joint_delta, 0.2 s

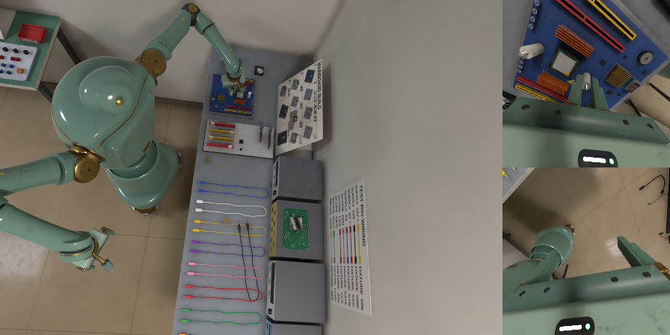R joints 38 143 -29 124 158 -84 25, 300 -458 276, 0 0 -100, 0 -100 0, 110. L joints 66 92 -68 116 112 -92 3, 385 460 52, 0 0 -100, -77 -64 0, 15. Torso joints 232. Base. Camera 647 -355 1371, 0 34 -94, 91 40 14

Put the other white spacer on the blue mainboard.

L500500500500500501499495 B500500500
